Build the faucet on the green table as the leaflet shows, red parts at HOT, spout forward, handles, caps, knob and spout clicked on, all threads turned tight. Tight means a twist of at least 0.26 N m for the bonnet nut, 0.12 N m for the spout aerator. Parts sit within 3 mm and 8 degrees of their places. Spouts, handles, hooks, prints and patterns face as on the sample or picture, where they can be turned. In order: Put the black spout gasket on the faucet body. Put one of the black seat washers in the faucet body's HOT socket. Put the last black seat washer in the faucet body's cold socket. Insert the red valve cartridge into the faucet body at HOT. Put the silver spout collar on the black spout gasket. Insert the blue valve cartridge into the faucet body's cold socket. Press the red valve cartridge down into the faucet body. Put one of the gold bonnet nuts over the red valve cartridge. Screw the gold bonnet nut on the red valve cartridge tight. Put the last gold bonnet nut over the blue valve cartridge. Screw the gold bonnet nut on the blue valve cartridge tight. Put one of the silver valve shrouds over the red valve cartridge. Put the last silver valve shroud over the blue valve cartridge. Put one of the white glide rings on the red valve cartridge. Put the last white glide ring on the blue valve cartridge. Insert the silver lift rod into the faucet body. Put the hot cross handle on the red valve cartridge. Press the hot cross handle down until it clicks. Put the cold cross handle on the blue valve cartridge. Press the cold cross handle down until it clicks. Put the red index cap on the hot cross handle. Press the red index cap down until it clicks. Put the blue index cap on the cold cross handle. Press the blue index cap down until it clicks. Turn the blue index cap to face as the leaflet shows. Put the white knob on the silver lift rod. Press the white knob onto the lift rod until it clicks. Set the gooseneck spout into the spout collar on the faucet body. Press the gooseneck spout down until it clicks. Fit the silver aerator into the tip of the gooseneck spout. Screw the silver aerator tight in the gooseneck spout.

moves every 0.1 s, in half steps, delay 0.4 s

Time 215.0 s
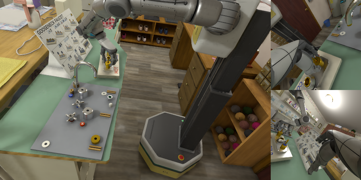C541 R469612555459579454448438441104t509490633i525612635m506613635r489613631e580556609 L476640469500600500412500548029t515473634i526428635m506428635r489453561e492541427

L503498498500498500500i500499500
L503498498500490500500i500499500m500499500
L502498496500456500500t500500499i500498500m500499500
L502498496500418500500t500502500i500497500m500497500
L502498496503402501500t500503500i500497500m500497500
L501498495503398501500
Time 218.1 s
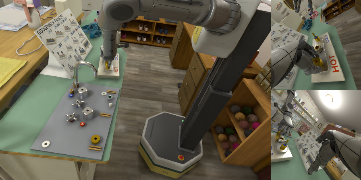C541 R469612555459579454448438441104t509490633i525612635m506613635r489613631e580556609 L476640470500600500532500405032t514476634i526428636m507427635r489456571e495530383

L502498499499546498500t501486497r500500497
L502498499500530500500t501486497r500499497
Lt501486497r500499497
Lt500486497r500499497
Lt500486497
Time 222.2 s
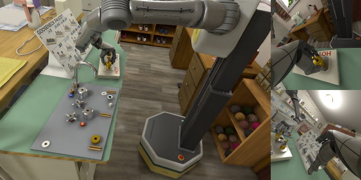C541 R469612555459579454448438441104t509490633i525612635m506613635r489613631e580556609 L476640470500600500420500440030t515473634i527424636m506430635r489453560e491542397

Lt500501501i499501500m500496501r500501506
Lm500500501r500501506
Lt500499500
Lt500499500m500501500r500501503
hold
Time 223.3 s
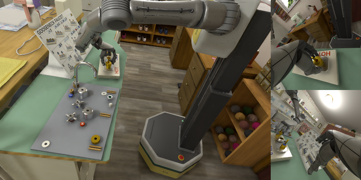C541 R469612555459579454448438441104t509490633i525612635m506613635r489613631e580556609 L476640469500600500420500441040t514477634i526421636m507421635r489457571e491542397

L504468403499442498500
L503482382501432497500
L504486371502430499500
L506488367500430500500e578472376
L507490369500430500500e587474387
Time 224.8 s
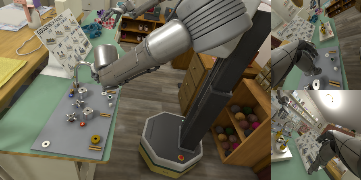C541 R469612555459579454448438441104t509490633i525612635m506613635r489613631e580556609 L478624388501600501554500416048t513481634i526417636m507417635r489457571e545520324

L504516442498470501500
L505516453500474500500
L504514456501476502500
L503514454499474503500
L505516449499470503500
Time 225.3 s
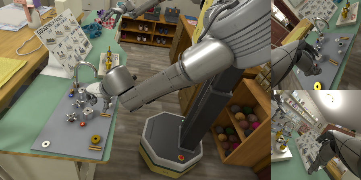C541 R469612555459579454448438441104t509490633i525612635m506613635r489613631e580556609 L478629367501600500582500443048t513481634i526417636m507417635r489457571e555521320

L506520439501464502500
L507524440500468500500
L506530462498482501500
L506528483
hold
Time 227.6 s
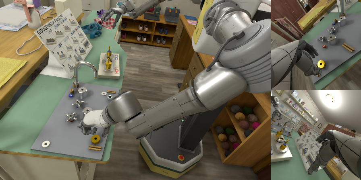C541 R469612555459579454448438441104t509490633i525612635m506613635r489613631e580556609 L479644345500600500598500481048t513481634i526417636m507417635r489457571e560532316

hold
hold
L504498500
hold
Lt500497500i500503500m500502500
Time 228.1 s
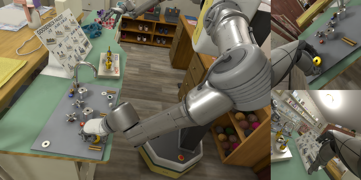C541 R469612555459579454448438441104t509490633i525612635m506613635r489613631e580556609 L478654345500600500598500481048t513481634i526417636m507417635r489457571e560542315

Lt501494500i500506500m500505500
Li500506500m500505500
Lt501495500i500506500m500505500
Lt501496500i500507500m500505500
Lt501496500i500507500m500505500
Lt500501500i500502500m500505500
Lt500496499i499504499m500501499
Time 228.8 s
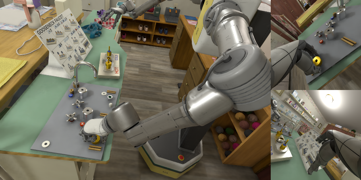C541 R469612555459579454448438441104t509490633i525612635m506613635r489613631e580556609 L478654345500600500598500481037t514476634i526423636m507422635r489457571e560542315

Lt501488497i499506498m500503498r500500498
Lt502482496i499508498m500505498r500500497
Lt501484496m500506498r500500497
Lt501484497i498509498m500507498r500500497
Lt501484497r500500497
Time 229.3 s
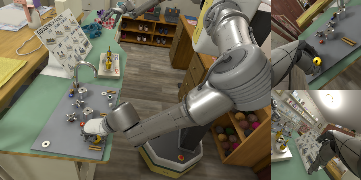C541 R469612555459579454448438441104t509490633i525612635m506613635r489613631e580556609 L478654345500600500598500481032t514475634i526427636m507427635r489457571e560542315

Lt501484496i498510497r500500497
Lt501484496r500500497
L503496501t501484496r500499497
L504476502t501484496r500499497
L505454509t501484496
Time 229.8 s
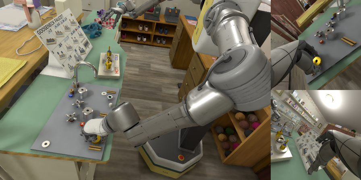C541 R469612555459579454448438441104t509490633i525612635m506613635r489613631e580556609 L478654345500600500598500481030t515473634i526427636m507427635r489457566e560542315

L510446541500504500500t501484496r500499498
L515448577500508500500t501483496
L522454605500508500500t501482496r500498499
L526458621500508500500t501482496
L529460629500510500500t501483495
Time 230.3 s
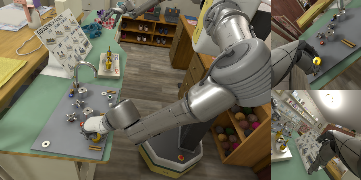C541 R469612554459579454448438441104t509490633i525612635m506613635r489613631e580556609 L478649346500600500598500481030t515473634i526427636m507427635r489456562e560538315

L527458630500510500500t501483495
L525460631500510500500t501483495
L525460631500512500500t501483496
L521462631502512499500t501483496
L515464634502510499500t501483496e423554535
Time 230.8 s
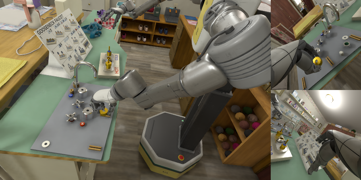C541 R469612555459579454448438441104t509490633i525612635m506613635r489613631e580556609 L483637374500600500596500473030t515473634i526427636m507427635r489454560e555531318

L509468636500510500500t501483496e407562554
L503472637500510500500t501483496e400564567
L499478637501512502500t500483496e399566581
L493480636501512502500t500483496e400556595
L486484635500510500500t500483496e403546607
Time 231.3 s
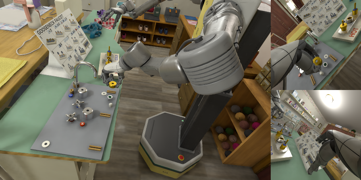C541 R469612555459579454448438441104t509490633i525612635m506613635r489613631e580556609 L489627409501600500593500464030t515473634i526427636m507427635r489453560e541541323

L481488636500510500500t500483496e410538619
L477492636501510502500t500483496e422534621
L472496634501510502500t500483496e433526624
L470498631503510501500t500483496e446522626
L470498631503510501500t500483496e457518625
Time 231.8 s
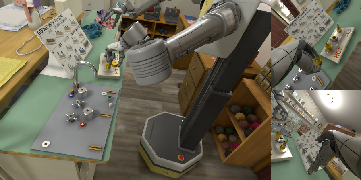C541 R469612555459579454448438441104t509490633i525612635m506613635r489613631e580556609 L488622446501600500589499455030t515473634i526427636m507427635r489453560e515557346

L469496629503510501500t500483496e466510624
L468498625504510502500t500483496e475506616
L474508603504508502500t500483496
L480522574501506502500t500483496i499510498
L489532537t500483496
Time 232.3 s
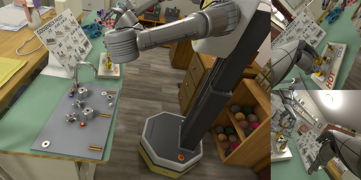C541 R469612555459579454448438441104t509490633i525612635m506613635r489613631e580556609 L480622483501600499584499446030t515473634i526427636m507427635r489453560e498563380

L495534507t500483496
L499524494504500502500t500483495
Lt500483495
Lt500483496
Lt500483496
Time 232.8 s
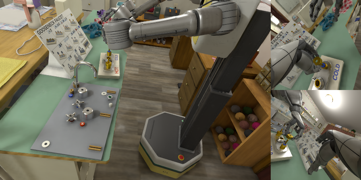C541 R469612555459579454448438441104t509490633i525612635m506613635r489613631e580556609 L474626508501600499581499441029t515473634i526427636m507427635r489453560e494566404

Lt500483496
Lt500483496
Lt500483496
Lt500483496
L500498496t500483496
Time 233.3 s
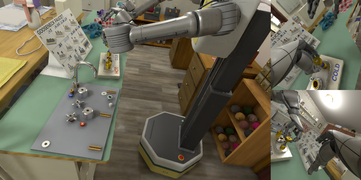C541 R469612555459579454448438441104t509490633i525612635m506613635r489613631e580556609 L474629508500600500580500441029t515473634i526427636m507427635r489453560e495569403

L499498494t500483496
Lt500483496
Lt500483496
Lt500483496
Lt500483496
L503500498t500483496
L503502498t500483496
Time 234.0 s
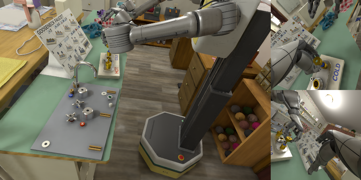C541 R469612555459579454448438441104t509490633i525612635m506613635r489613631e580556609 L473629508500600500581500441029t515473634i526427636m507427635r489453560e495569403

L503504498t500483496
L503504498t500483496
L503504498t500483496
L502504496t500483496
L501504497t499483496
L501504497t499483496
L502504499t499483496
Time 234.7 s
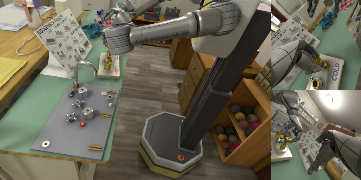C541 R469612555459579454448438441104t509490633i525612635m506613635r489613631e580556609 L474630508500600500581500441029t515473634i526427636m507427635r489453560e495570403

L503506498t499483496
L503508498t499483496
L501510497t499483496
L501510497t499483496
L502510499t499483496
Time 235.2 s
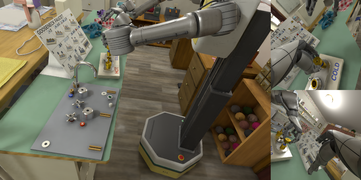C541 R469612555459579454448438441104t509490633i525612635m506613635r489613631e580556609 L474632508500600500581500441029t515473634i526427636m507427635r489453560e496571403

L503508498t499483495
L502508496t499483495e500500504
L501510497t499483496
L501510497t499483496i498511497
L503510498t499483496
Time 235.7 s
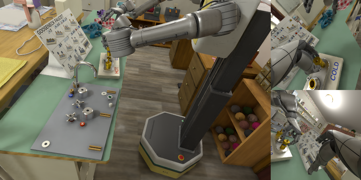C541 R469612555459579454448438441104t509490633i525612635m506613635r489613631e580556609 L474636508500600500580500441029t515473634i526427636m507427635r489453560e497573403

L502506496t499483496
L501502497t499483496
Lt499483496
Lt499483495
Lt499483495
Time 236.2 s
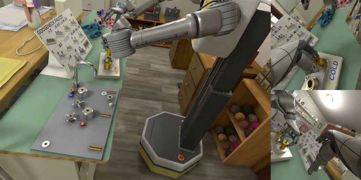C541 R469612555459579454448438441104t509490633i525612635m506613635r489613631e580556609 L474639508500600500581500441029t515473634i526427636m507427635r489453560e497574403

L503498498500512500500t499484496i499510497
L503496498500538500500t499484496m500506498
L503496498500556500500t499485496
L503496498500554500500t499485496i498509498
L503496498502544499500t499485496e486454496
L503496498502540499500t499486496
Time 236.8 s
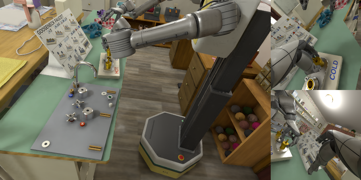C541 R469612555459579454448438441104t509490633i525612635m506613635r489613631e580556609 L474639508500600500576500435029t515473634i527428636m507427635r489453560e497574403

L503496498499538498500t499486497
L503496498499538498500t499486497
L503496498500540500500t499485497i499508498
L503496498500538500500t499485496
L502496496500538500500t499485496
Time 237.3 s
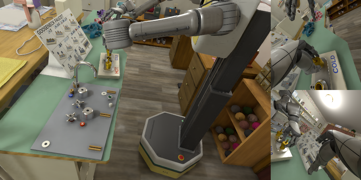C541 R469612555459579454448438441104t509490633i525612635m506613635r489613631e580556609 L474639508500600500540500408030t515473634i526428636m507427635r489453560e494563399

L502496496500538500500t499485496
L502496496500538500500t499485496e496464541
L502496496500538500500t499486497
L503496498499538498500t499486497
L503496498497540499500t499486496
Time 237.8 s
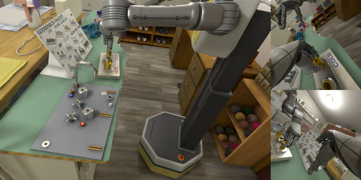C541 R469612555459579454448438441104t509490633i525612635m506613635r489613631e580556609 L474639508500600500505500400029t515473634i527428636m507427635r489453560e491549405

L502496496498542501500t499485496m500505498
L502496496500548500500t499485496
L502496496499554498500t499485497e509542543
L502496496499560498500t499486497
L503496498498566501500t499486497
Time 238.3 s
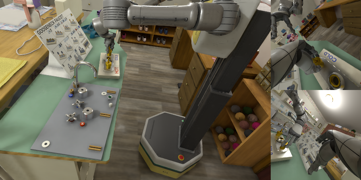C541 R469612555459579454448438441104t509490633i525612635m506613635r489613631e580556609 L474639508500600500469500405029t515473634i527428636m507427635r489453560e491549410

L503496498498570501500t499486496
L504496495497560499500t499485496
L504496495499532498500t499486497
Lt499485497
Lt499485497
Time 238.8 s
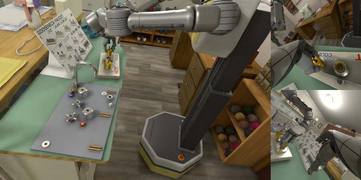C541 R469612555459579454448438441104t509490633i525612635m506613635r489613631e580556609 L474639508499600501424500435030t515473634i527428636m507427635r489453560e493559420

Lt499485496
L503496498498500501500t499492498i499504499m500503499
Lt500499500i500501500m500501500
L502496496498498501500t500501500i500499500m500499500
L502498496500496500500
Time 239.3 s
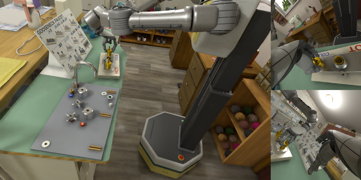C541 R469612555459579454448438441104t509490633i525612635m506613635r489613631e580556609 L474639508501600501412501452030t515473634i527428636m507427635r489453560e495561429

L502498496500478500500i500499500m500499500e496494481
L502498496500438500500t500501500i500499500m500499500
L501498495500416500500t499503500i500495500m500495500e484476412
L503498494503420501500t499504500m500496500
L502496496503432501500t500502500i500495500r500501504
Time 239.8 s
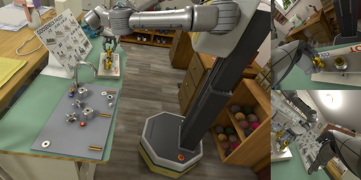C541 R469612555459579454448438441104t509490633i525612635m506613635r489613631e580556609 L474639508500600500416500445034t514476634i527427636m507426635r489453560e495560427

L503496498500444500500t500499500i499498500r500503507e494458473
L502498499500450500500r500503507
L502500499501452502500r500501506
L500500496501454502500
Re495502496 L504498495503456501500r500500502e498488489
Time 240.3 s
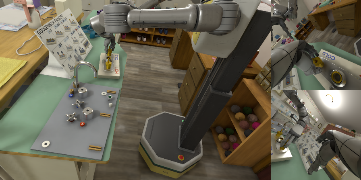C541 R469612555459579454448438441104t509490633i525612635m506613635r489613631e580556609 L474639508500600499468499405041t514479634i526421636m507422635r490455564e491550411

L508498498503456501500r500500501
L507500496502454499500r500500501
L501500495501450502500
L501500497501444502500
L502498499501436502500
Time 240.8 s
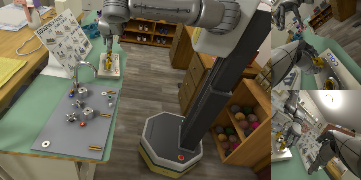C541 R469612555459579454448438441104t509490633i525612635m506613635r489613631e580556609 L474639508500600499506499400040t514478634i526421636m507422635r490456570e491541410

L502498499501426502500e516572507
L501500497501414502500
L499500498500402500500e515558554
L500500500498394501500
L502500499498390501500e522550594
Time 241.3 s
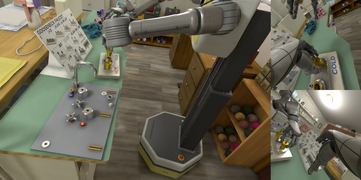C541 R469612555459579454448438441104t509490633i525612635m506613635r489613631e580556609 L474638508500600500556500417040t514478634i526421636m507422635r489456571e494562400

L503500498498388501500
L502500496496390500500e534542607
L504500495496408500500
L505498497496450500500
hold
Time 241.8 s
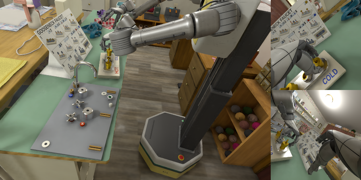C541 R469612555459579454448438441104t509490633i525612635m506613635r489613631e580556609 L474638508501600502600499497040t514478634i526421636m507422635r489456571e498577414

L503500494498498501500
hold
hold
Lt501496500i500504500m500503500
L501498497499502498500t501494500i500507500m500505500
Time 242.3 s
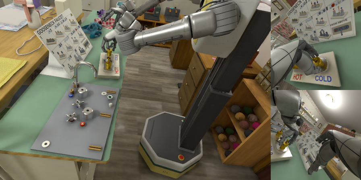C541 R469612555459579454448438441104t509490633i525612635m506613635r489613631e580556609 L474638508500600500588500548040t514478634i526421636m507422635r489456571e504585431

L501498497500510500500t501494500i500507500m500505500
L502498496500518500500t500498500i500506500m500505500
L502498496500534500500t500496499i500503499m500501499
L503498498500550500500t501490497i499505498m500503498r500500498e480476458
L503498498502568499500t501485496i499507498m500505498r500500497
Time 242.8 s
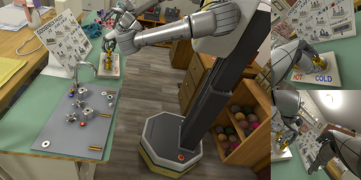C541 R469612555459579454448438441104t509490633i525612635m506613635r489613631e580556609 L474639508500600500588500547033t514474635i526425636m507425635r489456571e504585431

L501496497502580499500t501485496i499508498m500506498r500500497
L501496497502588499500t501486497i499509498r500500497e476462423
L502496499502592499500t501486497r500500497
L502496499502596499500t501486497r500500497e481450432
L503496498502598499500t501486497r500500497
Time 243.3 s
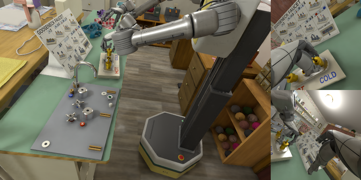C541 R469612555459579454448438441104t509490633i525612635m506613635r489613631e580556609 L474639508500600499600500504030t515472634i526426636m507426635r489456569e500580421

L503496498502588499500t501486497r500499497
L503496498503574498500t501486497r500499497
L503496498503560498500t501486497e486438499
L503496498501552497500t501486497r500499498
L503496498501546497500t501486497
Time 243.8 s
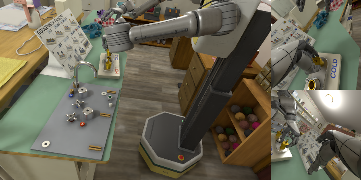C541 R469612555459579454448438441104t509490633i525612635m506613635r489613631e580556609 L474639508499600499567500426029t515472634i526427636m507426635r490456564e495568403

L504498500502540499500t501486497r499498499
L506498499500538500500t501486497
Re493502495 L505496497500538500500t501485496e497416567
L501496497500538500500t501486496e498456548
L502496499498538501500t501486496
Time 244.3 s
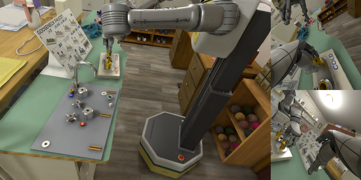C541 R469612555459579454448438441104t509490633i525612635m506613635r489613631e580556609 L474639508500600500522500402029t515472634i526427636m507426635r489454561e492552403

L505496497498538501500t501486497
L505496497499540498500t501485497m500505499
L505496497499540498500t501485496
L505496497500540500500t501485496
L505496497500540500500t501485496
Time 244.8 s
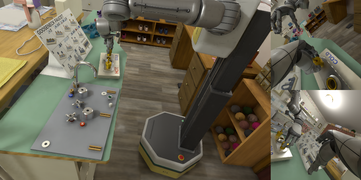C541 R469612555459579454448438441104t509490633i525612635m506613635r489613631e580556609 L474639508499600500483500401029t515473634i526427636m507427635r489453560e491543411

L505496497500542500500t501486496
L503496498500548500500t501485496e507528549
L503498498498556501500t501485496
L503496498498562501500t501485496
L505496497497564499500t501485497
